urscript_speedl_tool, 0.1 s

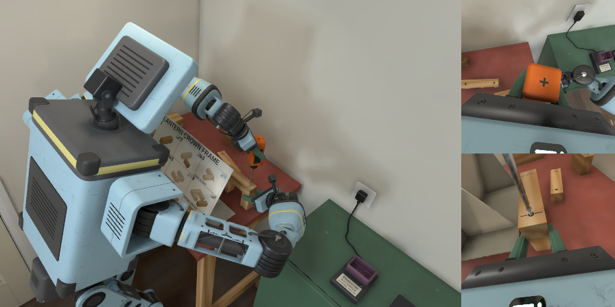R 158 1003 934, -57 50 65, 75 0 66, 37. L 165 785 945, 61 77 17, 27 -1 -96, 42. Base. Camera 1072, 5 65 76, 100 -8 0

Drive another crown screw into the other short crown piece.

speedl(in_tool([0.000, 0.000, 0.000, 0.00, 0.00, 0.00]), a=5) # right
rq_move(191) # right
speedl(in_tool([-0.002, 0.000, 0.003, 0.00, 0.00, 0.00]), a=5) # left
rq_move(181) # left
set_base([0.000, 0.000, 0.00])
